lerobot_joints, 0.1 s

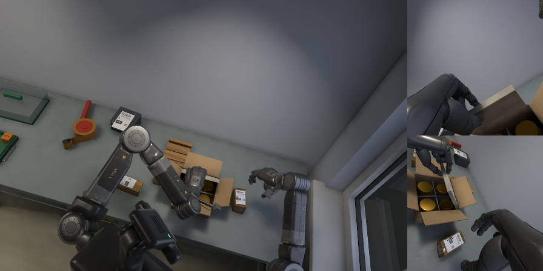R joints 92 32 -60 67 96 -84 -32, 598 -153 261, 0 0 -100, 39 92 0, 55, tips 15 12 125, 24 82 126, 6 82 126, -10 40 66, -21 39 59. L joints 120 11 -118 118 44 -106 131, 513 68 224, 56 22 -80, -72 -34 -60, 2, tips 15 -33 124, 16 -55 125, 7 -45 63, -10 -43 56, -22 -42 51. Torso joints 243. Base. Camera -179 -203 1387, 58 25 -77, 57 -81 16
{"right_j1.pos": 91.8, "right_j2.pos": 31.7, "right_j3.pos": -59.7, "right_j4.pos": 66.9, "right_j5.pos": 96.2, "right_j6.pos": -84.0, "right_j7.pos": -32.5, "right_grip.pos": 57, "right_thumb_x.pos": 15.0, "right_thumb_y.pos": 11.7, "right_thumb_z.pos": 124.6, "right_index_x.pos": 23.7, "right_index_y.pos": 82.1, "right_index_z.pos": 125.6, "right_middle_x.pos": 6.0, "right_middle_y.pos": 81.6, "right_middle_z.pos": 125.6, "right_ring_x.pos": -9.9, "right_ring_y.pos": 39.9, "right_ring_z.pos": 65.9, "right_little_x.pos": -21.5, "right_little_y.pos": 39.0, "right_little_z.pos": 59.2, "left_j1.pos": 119.8, "left_j2.pos": 10.6, "left_j3.pos": -118.4, "left_j4.pos": 117.8, "left_j5.pos": 43.5, "left_j6.pos": -106.2, "left_j7.pos": 131.4, "left_grip.pos": 2, "left_thumb_x.pos": 14.9, "left_thumb_y.pos": -33.0, "left_thumb_z.pos": 123.6, "left_index_x.pos": 16.2, "left_index_y.pos": -54.7, "left_index_z.pos": 125.5, "left_middle_x.pos": 6.7, "left_middle_y.pos": -45.2, "left_middle_z.pos": 63.1, "left_ring_x.pos": -10.5, "left_ring_y.pos": -42.5, "left_ring_z.pos": 55.8, "left_little_x.pos": -22.1, "left_little_y.pos": -42.1, "left_little_z.pos": 50.9, "t1.pos": 243.4, "forward.pos": 0.0, "left.pos": 0.0, "turn_left.pos": 0.0}

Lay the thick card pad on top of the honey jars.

{"right_j1.pos": 91.7, "right_j2.pos": 31.8, "right_j3.pos": -59.7, "right_j4.pos": 66.9, "right_j5.pos": 96.2, "right_j6.pos": -84.0, "right_j7.pos": -32.5, "right_grip.pos": 58, "right_thumb_x.pos": 15.0, "right_thumb_y.pos": 12.0, "right_thumb_z.pos": 124.6, "right_index_x.pos": 23.6, "right_index_y.pos": 82.6, "right_index_z.pos": 125.6, "right_middle_x.pos": 6.0, "right_middle_y.pos": 81.5, "right_middle_z.pos": 125.6, "right_ring_x.pos": -10.0, "right_ring_y.pos": 39.8, "right_ring_z.pos": 65.9, "right_little_x.pos": -21.4, "right_little_y.pos": 39.2, "right_little_z.pos": 58.7, "left_j1.pos": 118.2, "left_j2.pos": 10.0, "left_j3.pos": -119.5, "left_j4.pos": 117.5, "left_j5.pos": 42.3, "left_j6.pos": -106.4, "left_j7.pos": 132.7, "left_grip.pos": 0, "left_thumb_x.pos": 16.0, "left_thumb_y.pos": -46.2, "left_thumb_z.pos": 119.3, "left_index_x.pos": 18.2, "left_index_y.pos": -42.0, "left_index_z.pos": 120.1, "left_middle_x.pos": 6.7, "left_middle_y.pos": -45.2, "left_middle_z.pos": 63.1, "left_ring_x.pos": -10.7, "left_ring_y.pos": -42.8, "left_ring_z.pos": 55.5, "left_little_x.pos": -21.7, "left_little_y.pos": -42.1, "left_little_z.pos": 50.9, "t1.pos": 243.6, "forward.pos": 0.1, "left.pos": 0.1, "turn_left.pos": 0.0}
